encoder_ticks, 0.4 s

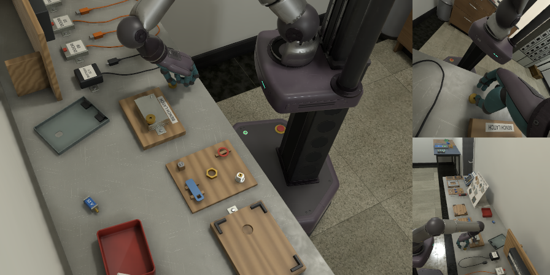R joints 28 46 57 95 -20 93 -146, 403 70 24, 0 0 -100, -100 -5 0, 19, tips 16 35 121, 24 69 125, 6 69 125, -10 40 66, -21 39 58. Torso joints 591. Base. Camera 527 983 1013, -14 -58 -80, -99 16 6
2363,2572,2696,3129,1816,3110,392,19,16,35,121,24,69,125,6,69,125,-10,40,66,-21,39,58,591,0,0,2048

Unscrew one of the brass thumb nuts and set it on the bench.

2425,2500,2695,3106,1979,3077,559,50,14,10,125,24,70,125,6,71,125,-10,40,66,-21,39,59,590,0,0,2048
